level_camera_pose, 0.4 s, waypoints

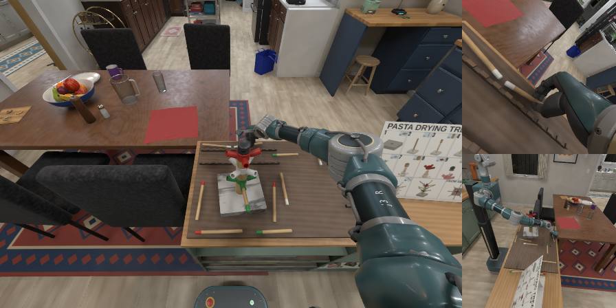R 96 637 599, -1 100 0, -20 0 98, 7, tips 15 36 125, 24 58 125, 7 58 126, -10 40 60, -21 40 54. Base. Head 0 50. Camera 665, 0 77 64, 100 0 0
R524659400499600500480500598007t500500500i500500500m500500500r500500500l500500500 B500500500 E500500

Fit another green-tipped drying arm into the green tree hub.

R524653400499600500480500598000t501512496i499494498m499494497r499501497l500501497 E499500
